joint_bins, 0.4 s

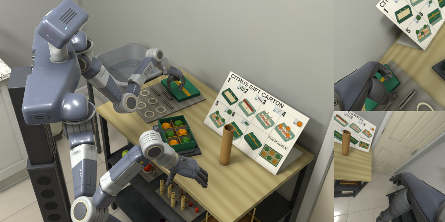R joints 83 67 -50 108 68 -97 8, 422 -408 1241, 0 0 -100, 100 0 0, 96, tips 15 -12 123, 21 106 124, 4 106 125, -13 107 122, -28 104 102. L joints -6 39 56 83 -9 -80 -42, 529 407 1011, -4 -1 -100, -99 -16 5, 36, tips 15 -21 124, 24 -72 126, 6 -72 125, -9 -40 66, -21 -39 59. Torso joints 749. Base. Camera 215 -1300 2335, 12 75 -65, 99 -15 0

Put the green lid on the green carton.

128 129 129 128 129 127 128 255 128 128 128 128 128 128 128 128 128 128 128 128 128 128 128 180 165 121 61 111 162 126 67 128 126 127 128 129 127 128 129 127 128 128 128 128 128 128 127 128 128 128
